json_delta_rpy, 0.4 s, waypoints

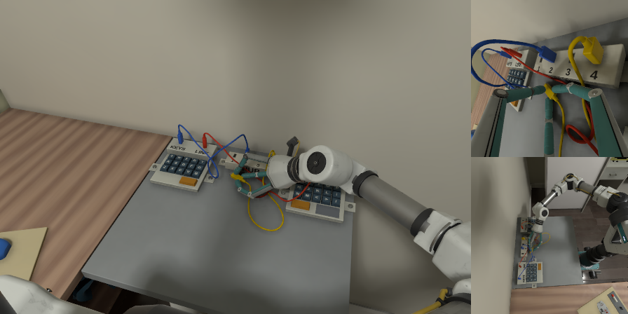R 608 -17 14, 30 74 -60, -23 -56 -80, 16, tips 0 -15 200, 13 5 198, -13 6 198. Base. Camera -21 -202 673, 71 22 -67, 28 -96 -2

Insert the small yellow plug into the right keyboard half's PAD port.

{"arm": {"position": {"x": -0.2, "y": 0.4, "z": 0.1}, "rotation": {"roll": 0.2, "pitch": 0.1, "yaw": 0.1}, "grip": 0.01, "thumb": {"thumb_x": 0.0, "thumb_y": 1.1, "thumb_z": 0.0}, "index": {"index_x": -3.6, "index_y": 0.5, "index_z": -1.5}, "middle": {"middle_x": 5.1, "middle_y": -1.4, "middle_z": -0.7}}, "base": {"forward": 0.6, "left": 0.1, "turn_left": 0.0}}
